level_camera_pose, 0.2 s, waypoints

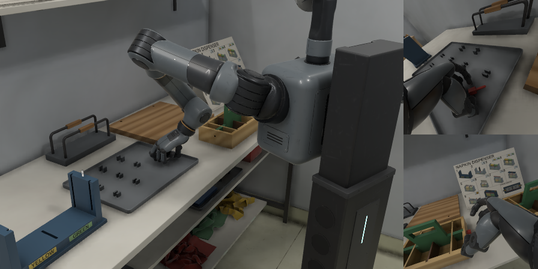R 267 564 1689, -68 63 -36, -47 0 88, 30, tips 17 14 108, 27 78 109, 6 44 75, -13 40 66. L -120 702 1333, -8 97 22, 88 -4 46, 16, tips 17 -23 107, 26 -69 109, 6 -44 75, -13 -40 67. Base. Camera 708, 0 41 91, 100 -1 0
R567641672432563464453500588030t500500500i500500500m500500500r500500500 L470675583492597522588496546016t500500500i500500500m500500500r500500500 B500500500

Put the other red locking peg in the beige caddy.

Ri499500500m500500499 L470676583492597522588496546009t500495500i499505500
